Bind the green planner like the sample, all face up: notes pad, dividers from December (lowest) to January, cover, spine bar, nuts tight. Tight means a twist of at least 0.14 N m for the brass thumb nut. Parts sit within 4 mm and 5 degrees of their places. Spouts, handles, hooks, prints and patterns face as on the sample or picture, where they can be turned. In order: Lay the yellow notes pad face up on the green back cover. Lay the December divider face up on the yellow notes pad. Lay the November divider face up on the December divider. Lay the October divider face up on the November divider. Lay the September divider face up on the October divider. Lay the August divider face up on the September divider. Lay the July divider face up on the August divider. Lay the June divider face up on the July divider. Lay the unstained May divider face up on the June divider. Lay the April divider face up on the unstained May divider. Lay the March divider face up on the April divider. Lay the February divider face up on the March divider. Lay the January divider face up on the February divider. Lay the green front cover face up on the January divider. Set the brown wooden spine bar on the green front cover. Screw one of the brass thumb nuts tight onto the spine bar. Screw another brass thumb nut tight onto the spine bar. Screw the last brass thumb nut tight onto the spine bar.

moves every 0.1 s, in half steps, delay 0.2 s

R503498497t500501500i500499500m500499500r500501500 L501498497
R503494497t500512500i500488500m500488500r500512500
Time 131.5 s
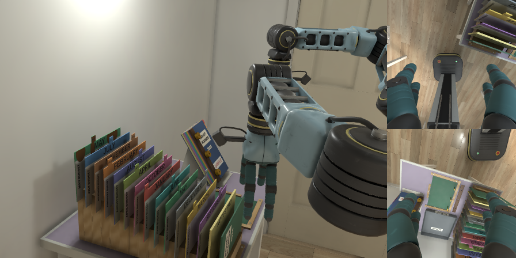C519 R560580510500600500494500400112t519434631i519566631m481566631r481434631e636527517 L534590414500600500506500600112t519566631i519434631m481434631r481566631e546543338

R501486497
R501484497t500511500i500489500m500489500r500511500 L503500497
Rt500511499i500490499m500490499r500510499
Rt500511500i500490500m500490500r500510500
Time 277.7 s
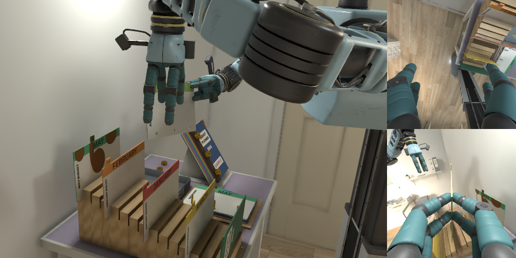C519 R505568521443501418420526555000t519495631i519506631m481506630r481495630e591523592 L489550420500600500511500599112t519566631i519434631m481434631r481566631e527514356

R576532524466530487500
R577540520466530487500
R577546515465530485500
R579550513465530485500
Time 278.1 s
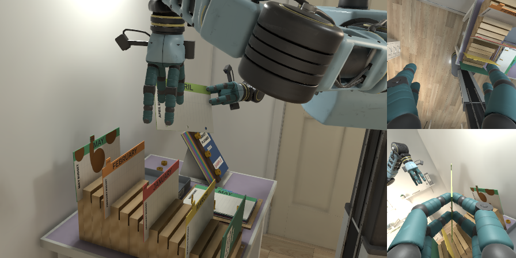C519 R517572527429491430434544561000t519495631i519506631m481506630r481495630e596517591 L489550420500600500511500599112t519566631i519434631m481434631r481566631e527514356

R578552511465528485500
R579552508465528485500
R579552508465528485500
R577552507466528487500
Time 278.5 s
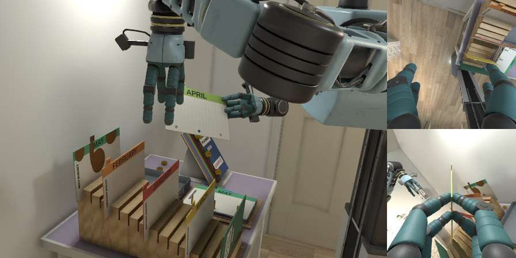C519 R530580530417486447451562561000t519495631i519506631m481506630r481495630e596521591 L489550420500600500511500599112t519566631i519434631m481434631r481566631e527514356

R573556504466528487500
R568562500464530487500
R562568495463530485500
R558572490463530485500
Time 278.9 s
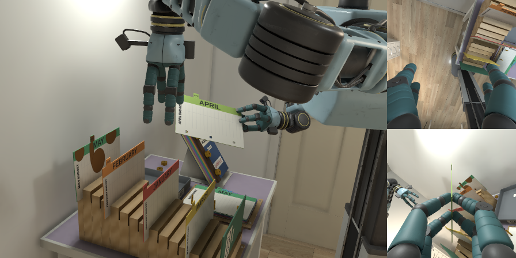C519 R543590532407485465467577554000t519495631i519506631m481506630r481495630e594531591 L489550420500600500511500599112t519566631i519434631m481434631r481566631e527514356

R555576487465528485500e496598463
R552578484465528485500e498596456
R548580485465528485500i500466475r500529480
R544586487465528485500
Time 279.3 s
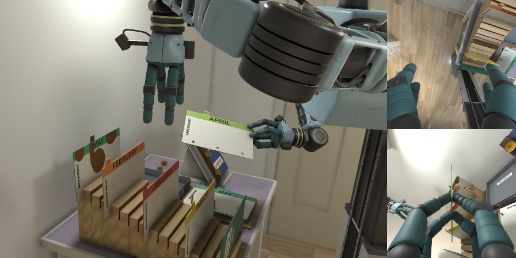C519 R552602532402488485483590541000t519495631i519506631m481506630r481495630e594547586 L489550420500600500511500599112t519566631i519434631m481434631r481566631e527514356

R533598493466528487500e533576442
R524608496468526488500e548568437
R516614503473524488500e549562434
R510614505479520488500
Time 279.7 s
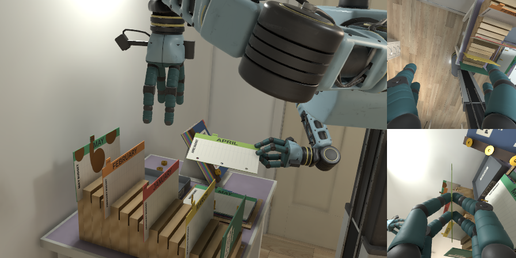C519 R559618531400495503496597524000t519495631i519506631m481506630r481495630e595562578 L489550420500600500511500599112t519566631i519434631m481434631r481566631e527514356

R506602504486514490500
R503584503491510493500
R503558501
R502538499
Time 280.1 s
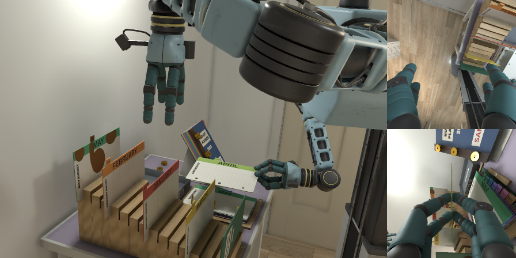C519 R560637532401501514503599512000t519495631i519506631m481506630r481495630e602572566 L489550420500600500511500599112t519566631i519434631m481434631r481566631e527514356

R502518499
hold
hold
hold
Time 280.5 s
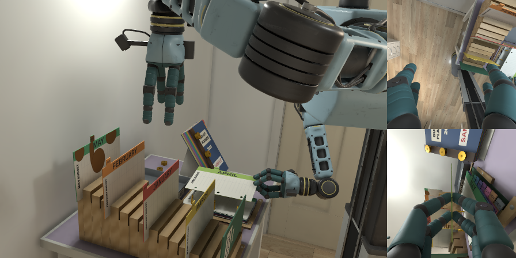C519 R561644532401503516505599511000t519495631i519506631m481506630r481495630e603577560 L489550420500600500511500599112t519566631i519434631m481434631r481566631e527514356

R499502496
R497502491500502500500
R493506481
R491508475498504501500i500466474
R491510475
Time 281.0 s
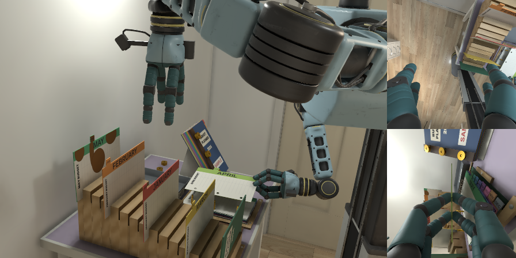C519 R560644532401504516505599511000t519495631i519506631m481506630r481495630e602577560 L489550420500600500511500599112t519566631i519434631m481434631r481566631e527514356

R495510480500504500500
R498512488
R501514496
R502514499
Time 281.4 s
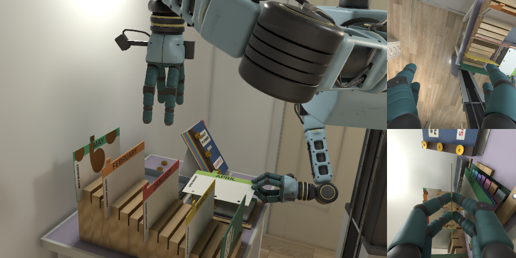C519 R558646528402504518505599510000t519495631i519506631m481506630r481495630e602579557 L489550420500600500511500599112t519566631i519434631m481434631r481566631e527514356

R503514501
R502516499496500499500
R502518499493500498500
R502520499487500494500
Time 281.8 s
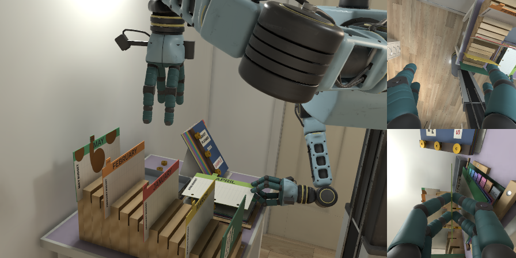C519 R558648527402504519506599510000t519495631i519506631m481506630r481495630e602580554 L489550420500600500511500599112t519566631i519434631m481434631r481566631e527514356

R501520502483500489500
R501516502480502479500
R501510502484502472500e494476544
R503504501488502470500e493474547
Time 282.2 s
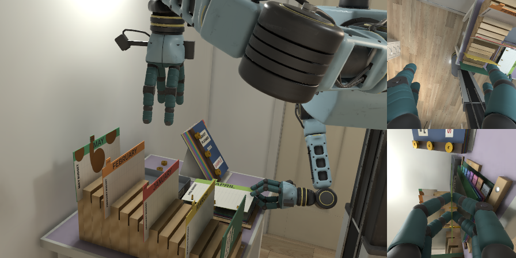C519 R558652527402508519509600504000t519495631i519506631m481506630r481495630e602581553 L489550420500600500511500599112t519566631i519434631m481434631r481566631e527514356

R503500501491500475500
hold
hold
hold
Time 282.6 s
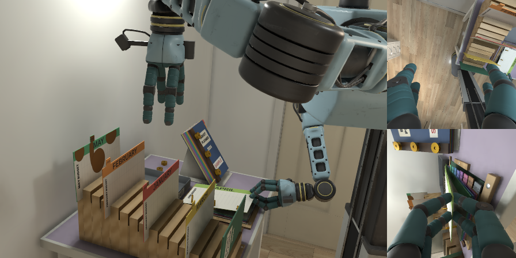C519 R558653527405525519525597496000t519495630i519506631m481506630r481495630e602577560 L489550420500600500511500599112t519566631i519434631m481434631r481566631e527514356

hold
Rt500512494i500480489m500482491r500515492
Rt500499500i500499500m500499500r500500499
Rt500498500i500502500m500502500r500498500
Rt500496500i500504500m500504500r500496500
Rt500493500i500507499m500507499r500493500
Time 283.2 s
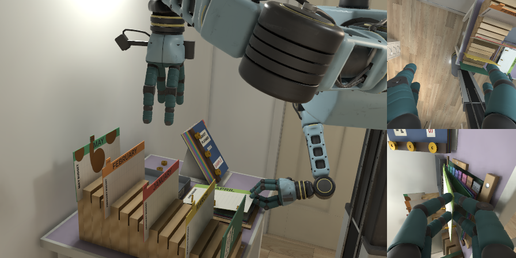C519 R558653527405527518527596495000t519494631i519508632m481507631r481494630e601576561 L489550420500600500511500599112t519566631i519434631m481434631r481566631e527514356

Rt500493500i500507498m500507499r500492500
Ri500506499m500504500r500495501
Ri500506500
hold
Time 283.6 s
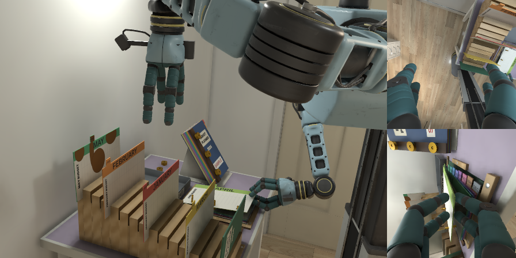C519 R558653527406528518527596495008t519488631i519512631m481513631r481487630e601576561 L489550420500600500511500599112t519566631i519434631m481434631r481566631e527514356

hold
R504500499i500505502
R508500497
R515500495i500506502
R525500491i500505502
R534494488
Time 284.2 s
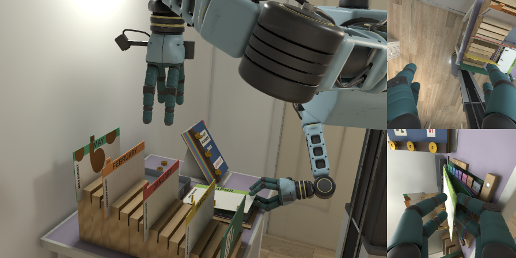C519 R559653527406528518527596495012t519486631i519514630m481515631r481485631e602576561 L489550420500600500511500599112t519566631i519434631m481434631r481566631e527514356

R539488484503498501500
R535470484506494504500i500500501
R527450486511486509500i500497499
R516430490519480512500i500496499
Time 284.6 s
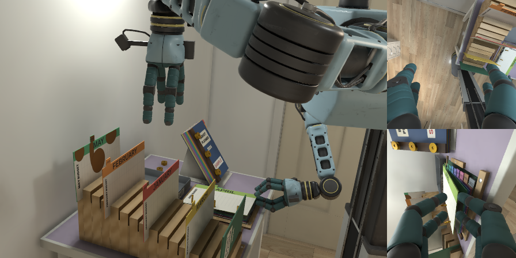C519 R563652526406528518527596495017t519486631i519518632m481515631r481485631e604577560 L489550420500600500511500599112t519566631i519434631m481434631r481566631e527514356

R504416492525474517500
R491412493530472519500e485466548
R482414491531470521500e478466546
R478422491531468521500
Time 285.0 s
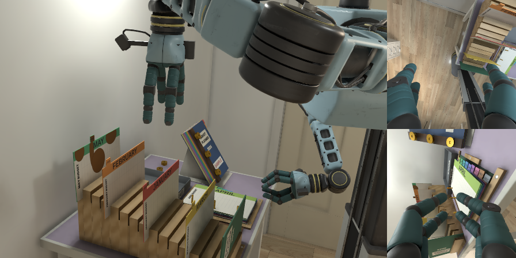C519 R567642523403521510522597507014t519485631i519515631m481515631r481485631e605573565 L489550420500600500511500599112t519566631i519434631m481434631r481566631e527514356

R473428490531468521500
R471432491533468522500
R471434491533468522500
R471434491533468522500
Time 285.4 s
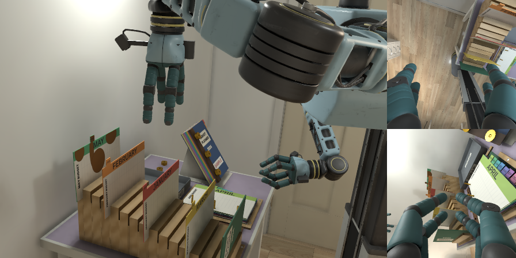C519 R563628521401510495508596527013t519485631i519515631m481515631r481485631e601566573 L489550420500600500511500599112t519566631i519434631m481434631r481566631e527514356

R470434492531468521500
R469434490531468521500
R471434489531468521500
R471434491531468521500
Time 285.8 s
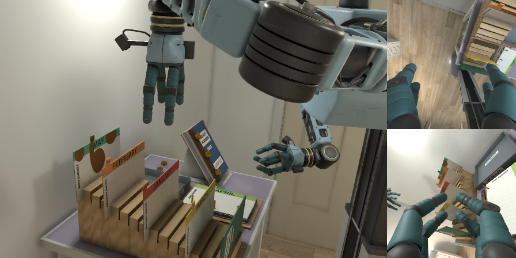C519 R557617519403501478490589545013t519485631i519515631m481515631r481485631e598559580 L489550420500600500511500599112t519566631i519434631m481434631r481566631e527514356

R471432491531468521500
R471438489531468521500
R470448487533468520500
R469464483532468519500
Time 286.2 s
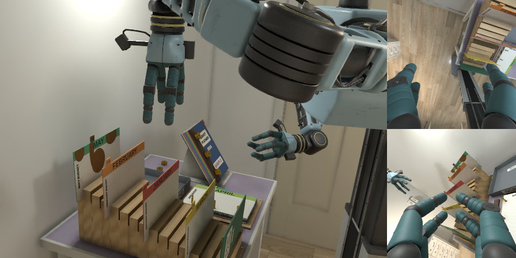C519 R552605517409496459471577557013t519485631i519515631m481515631r481485631e596548586 L489550420500600500511500599112t519566631i519434631m481434631r481566631e527514356

R466480480530470519500
R464494475530470519500
R463506473530468519500
R463510473532468519500
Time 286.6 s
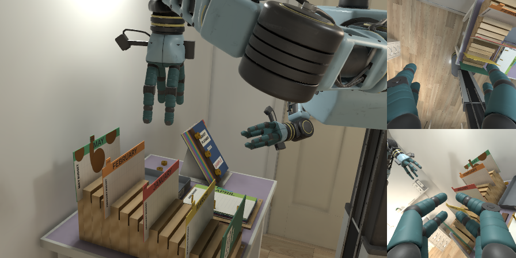C519 R547598514419495442452561563013t519485631i519515631m481515631r481485631e594538589 L489550420500600500511500599112t519566631i519434631m481434631r481566631e527514356

R465512472532468519500
R464512470532470519500
R462512471532470519500
R462512471532470519500
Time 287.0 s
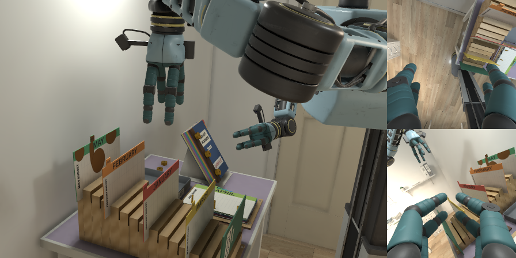C519 R540599509431498427434543561013t519485631i519515631m481515631r481485631e592537590 L489550420500600500511500599112t519566631i519434631m481434631r481566631e527514356

R462512471532470519500
R462514471532470519500
R462512471532470519500
R465516472529470517500
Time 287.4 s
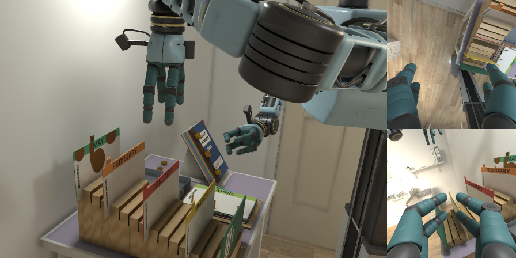C519 R534602504445506416419524554013t519485631i519515631m481515631r481485631e589538590 L489550420500600500511500599112t519566631i519434631m481434631r481566631e527514356

R469522473526474514500
R475536477521480512500
R483550481515486507500
R490562482
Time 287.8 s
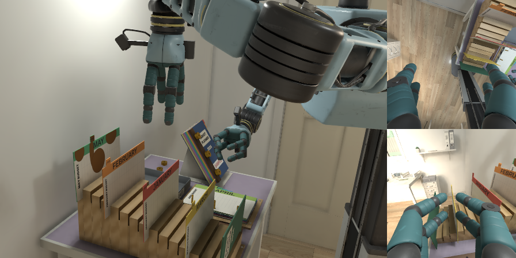C519 R528605499460516410409506542013t519485631i519515631m481515631r481485631e584541589 L489550420500600500511500599112t519566631i519434631m481434631r481566631e527514356

R495566485
R497562484503500501500
R497552484
R496542482
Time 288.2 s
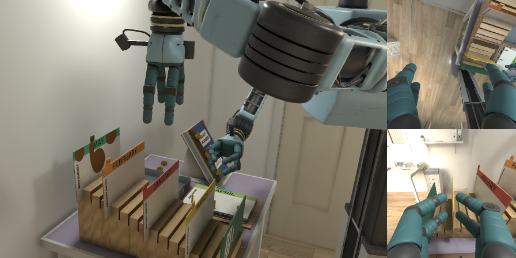C519 R525615495465520409407501536013t519485631i519515631m481515631r481485631e579549586 L489550420500600500511500599112t519566631i519434631m481434631r481566631e527514356

R496536482
R494532483
R494530483
R497524486
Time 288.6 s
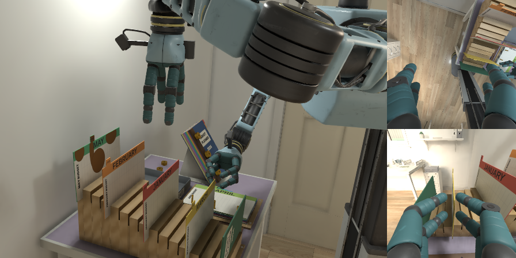C519 R524623492465521409407500536013t519485631i519515631m481515631r481485631e577555582 L489550420500600500511500599112t519566631i519434631m481434631r481566631e527514356

R499516490
R500510494
hold
hold
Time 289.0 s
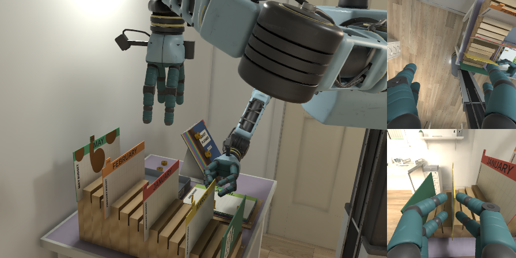C519 R523628490465521409407500536013t519485631i519515631m481515631r481485631e575559579 L489550420500600500511500599112t519566631i519434631m481434631r481566631e527514356

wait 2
Rt500504500i500495500m500495500r500505500
hold
Rt500504500i500495500m500495500r500506500
Rt500504500i500495500m500495500r500506500
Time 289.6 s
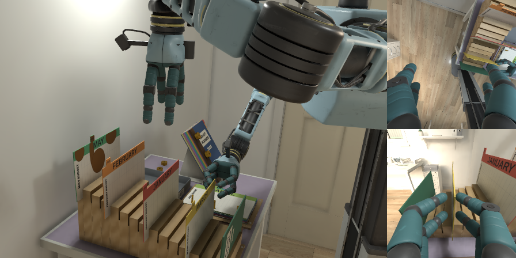C519 R523629490465521409407500536012t519486631i519514631m481514631r481486631e575560579 L489550420500600500511500599112t519566631i519434631m481434631r481566631e527514356

Rt500504500i500495500m500495500r500506500
Rt500504500i500495500m500495500
R502494499t500501500i500499499m500499499r500502499
R502484499t500508496i500486493m500486493r500515492
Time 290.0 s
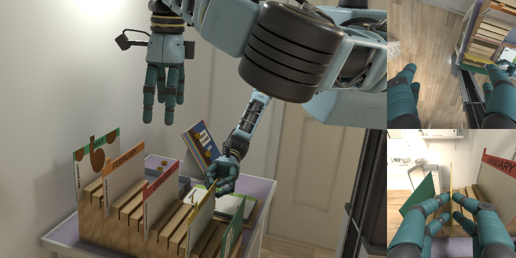C519 R523628490465521409407500536000t519491631i519508631m481509631r481492632e575560579 L489550420500600500511500599112t519566631i519434631m481434631r481566631e527514356

R502466499t500516491i500474484m500474484r500527483
R503442501t500522486i500467476m500466476r500534475
R504416505t500520487r500533476
R505392507t500520488m500468477
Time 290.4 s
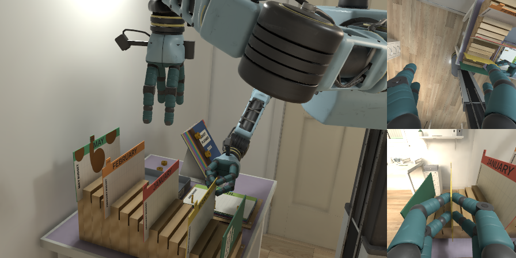C519 R523626490465521409407500536000t519493630i519506631m481507631r481494631e575558580 L489550420500600500511500599112t519566631i519434631m481434631r481566631e527514356

R508378510
R509368514i500469477
R510366518
R512370521496500499500
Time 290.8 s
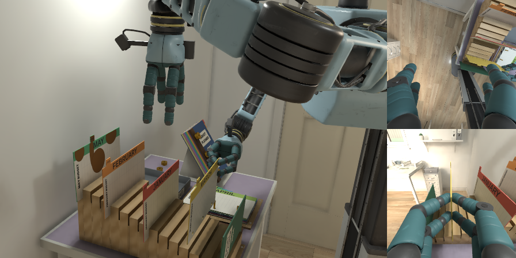C519 R523610491464522409407500537000t519494629i519506630m481506630r481495631e579547586 L489550420500600500511500599112t519566631i519434631m481434631r481566631e527514356

R517386526491504499500
R523412530485510494500
R532444538478516493500
R539472544471522489500
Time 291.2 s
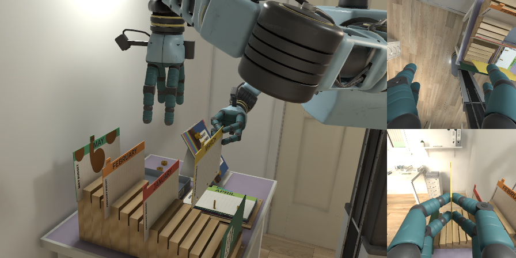C519 R525588494464521409407501537000t519494629i519506630m481506630r481495631e586532591 L489550420500600500511500599112t519566631i519434631m481434631r481566631e527514356

R541492551466526488500
R542504555466530487500
R544508554466530487500
R546510554465530485500
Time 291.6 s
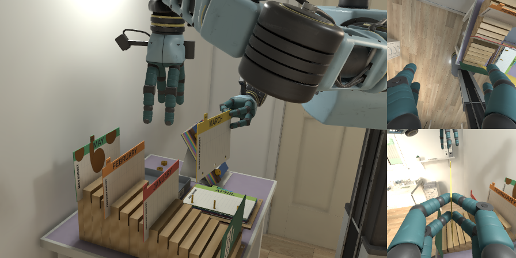C519 R530580502454511412412512547000t519494629i519506630m481506630r481495631e594523592 L489550420500600500511500599112t519566631i519434631m481434631r481566631e527514356

R545512550465530485500
R545514546465530485500
R544518540465530485500
R544524535466530487500
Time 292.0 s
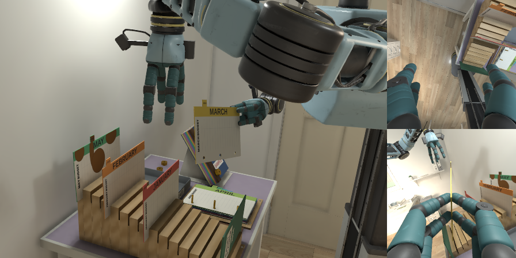C519 R537582511439498420424530557000t519494629i519506630m481506630r481495631e596520591 L489550420500600500511500599112t519566631i519434631m481434631r481566631e527514356

R543528532466530487500
R541528528465530485500
R542528523465530485500
R542528523465528485500
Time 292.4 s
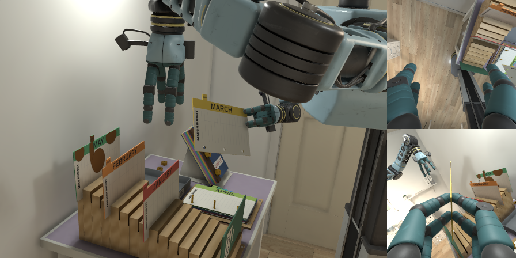C519 R544585519426489434438549562000t519494629i519506630m481506630r481495631e596525591 L489550420500600500511500599112t519566631i519434631m481434631r481566631e527514356

R542530523465528485500
R540530524465530485500e486556490
R537532521465530485500
R534536518466530487500
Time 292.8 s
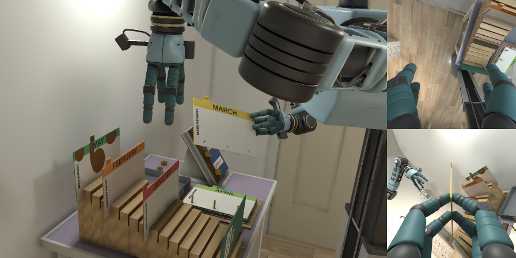C519 R551590524414485451454566559000t519494629i519506630m481506630r481495631e594533590 L489550420500600500511500599112t519566631i519434631m481434631r481566631e527514356

R528546514466530487500
R522554507467530484500
R517560505465530485500e506572468
R513564502465530485500e511570464
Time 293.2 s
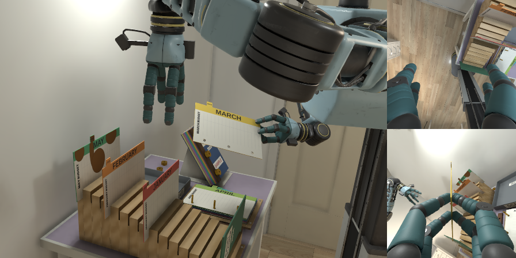C519 R556596528406485470471581551000t519494629i519506630m481506630r481495631e592544588 L489550420500600500511500599112t519566631i519434631m481434631r481566631e527514356

R513568502465530485500e521564463
R511572502467530484500e529558460
R510582505467528484500e540554456
R510596505469528485500e546554450
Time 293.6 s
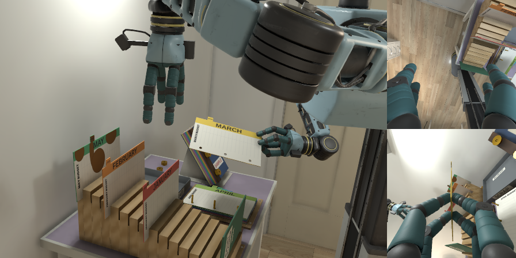C519 R559607530401489490486592536000t519494629i519506630m481506630r481495631e593556582 L489550420500600500511500599112t519566631i519434631m481434631r481566631e527514356

R509608507472526486500e544554443
R507614508476522487500
R505608507482516489500
R504594505489510491500
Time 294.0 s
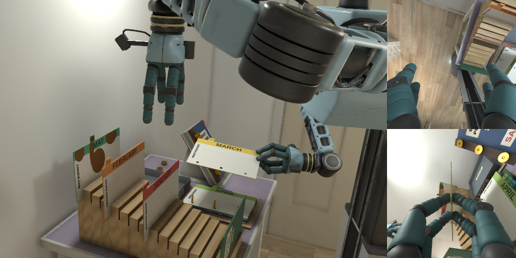C519 R560623531400497508499598520000t519494629i519506630m481506630r481495631e600566573 L489550420500600500511500599112t519566631i519434631m481434631r481566631e527514356

R503570501494506494500t500519489m500468476
R503548501
R502526499
R502512499
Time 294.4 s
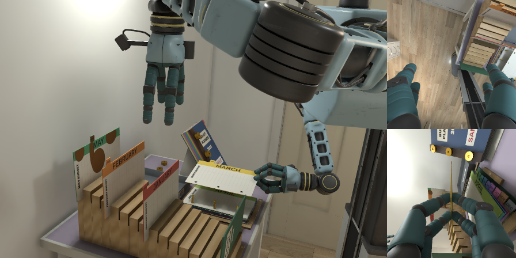C519 R560640532401502515504599511000t519494630i519505630m481506630r481495631e603575563 L489550420500600500511500599112t519566631i519434631m481434631r481566631e527514356

hold
hold
hold
R501500496
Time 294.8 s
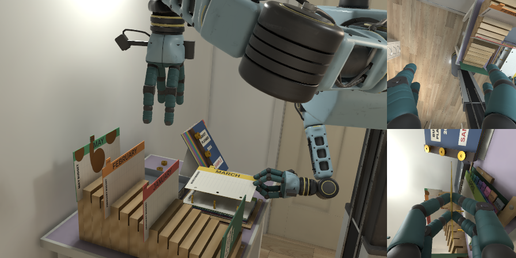C519 R560644532401503516505599511000t519494630i519505630m481506630r481495631e603576560 L489550420500600500511500599112t519566631i519434631m481434631r481566631e527514356

R499502490500502500500
R495504480
R491506475
R491508475
R493510481500502500500
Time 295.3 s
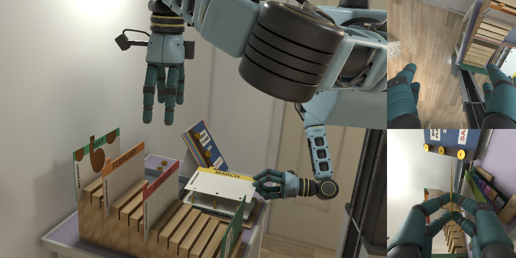C519 R560644531401504516505599511000t519494630i519505630m481506630r481495631e603577559 L489550420500600500511500599112t519566631i519434631m481434631r481566631e527514356

R498512488
R501514496
R502514499
R503514501
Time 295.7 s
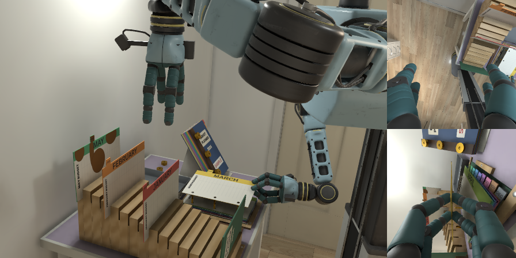C519 R558646527402504517506599510000t519494630i519505630m481506630r481495631e603579556 L489550420500600500511500599112t519566631i519434631m481434631r481566631e527514356

R503516501496500499500
R503518501491500499500
R502520499485500494500
R503520501481502488500
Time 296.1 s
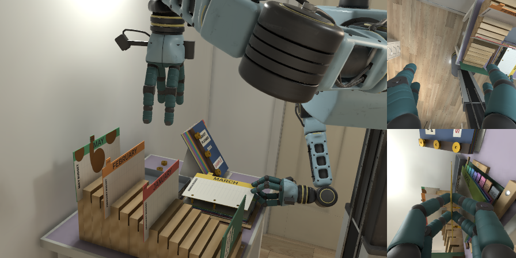C519 R559649527402504517506599510000t519494630i519505630m481506630r481495631e603580554 L489550420500600500511500599112t519566631i519434631m481434631r481566631e527514356

R501516502479502477500e493486530
R501508502481502471500e493476547
R500502500488500472500
R502500499492498477500
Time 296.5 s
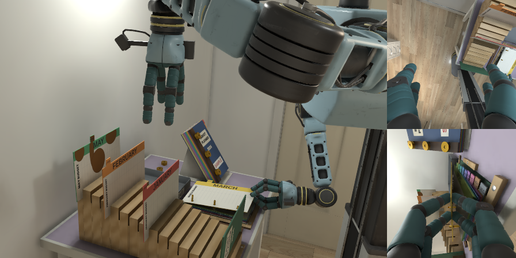C519 R559652527402512518512599500000t519494630i519505630m481506630r481495631e602580555 L489550420500600500511500599112t519566631i519434631m481434631r481566631e527514356

R502500499495498487500
hold
hold
hold
